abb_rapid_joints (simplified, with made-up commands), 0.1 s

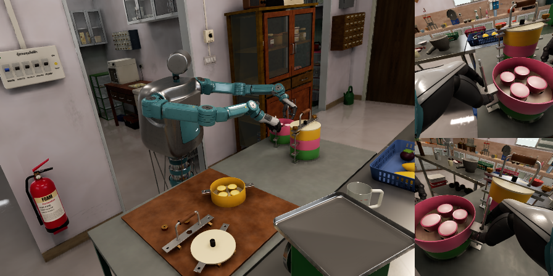R joints 89 -9 -92 59 45 -53 99, 613 181 106, 5 50 -87, 99 -11 0, 9, tips 15 30 124, 15 63 125, 7 45 63. L joints 72 53 -54 57 104 -58 -8, 635 382 107, -5 -50 -86, -99 11 0, 9, tips 16 -30 124, 16 -63 125, 6 -45 63. Torso joints 255. Base. Camera 1061 -1262 714, -50 78 -38, 86 50 -11
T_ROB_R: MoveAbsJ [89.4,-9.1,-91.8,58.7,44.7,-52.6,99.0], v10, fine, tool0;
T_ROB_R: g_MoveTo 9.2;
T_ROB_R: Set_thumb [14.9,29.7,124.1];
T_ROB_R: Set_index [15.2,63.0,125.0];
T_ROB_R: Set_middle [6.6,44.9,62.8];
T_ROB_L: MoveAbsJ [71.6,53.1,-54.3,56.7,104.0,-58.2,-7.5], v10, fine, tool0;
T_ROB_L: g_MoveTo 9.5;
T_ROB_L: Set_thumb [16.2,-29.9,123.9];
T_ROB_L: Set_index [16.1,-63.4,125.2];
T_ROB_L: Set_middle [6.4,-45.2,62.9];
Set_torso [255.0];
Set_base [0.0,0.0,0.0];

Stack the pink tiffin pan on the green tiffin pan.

T_ROB_R: MoveAbsJ [89.7,-8.6,-91.6,59.7,44.8,-53.1,99.2], v40, fine, tool0;
T_ROB_R: g_MoveTo 9.8;
T_ROB_R: Set_thumb [14.9,28.7,124.1];
T_ROB_R: Set_index [15.2,64.1,125.1];
T_ROB_R: Set_middle [6.5,44.4,63.1];
T_ROB_L: MoveAbsJ [71.9,53.3,-54.2,56.6,104.0,-58.6,-7.5], v20, fine, tool0;
T_ROB_L: g_MoveTo 10.0;
T_ROB_L: Set_thumb [16.2,-28.8,123.9];
T_ROB_L: Set_index [16.6,-64.5,125.2];
T_ROB_L: Set_middle [6.4,-45.3,62.9];
Set_base [0.0,-0.1,0.0];
